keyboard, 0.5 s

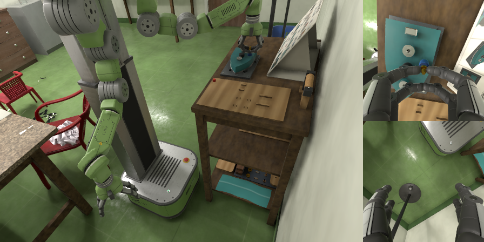R -359 793 432, 0 100 0, 90 0 44, 126, tips 18 -74 147, 18 74 147, -18 74 147, -18 -74 147. L 270 538 1047, 0 100 1, 96 1 -28, 8, tips 19 12 130, 18 -12 130, -18 -5 130, -18 5 130. Base. Camera 1483, -9 67 73, 99 14 0

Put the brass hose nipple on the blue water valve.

L> f5 x8 thumb 0 -6 -5 index 0 8 -8 middle 0 7 -7 ring 0 -7 -8
